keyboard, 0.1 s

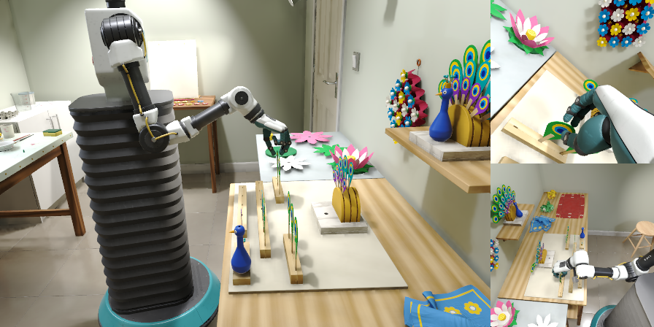R 96 390 1147, 8 100 -5, 100 -8 1, 11, tips 15 34 124, 24 60 125, 7 60 125, -10 40 66, -22 39 59. Base. Camera 1332, -1 35 94, 100 4 0

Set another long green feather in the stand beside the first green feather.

> f1 w1 x8 index 1 -1 0 middle 0 -1 0
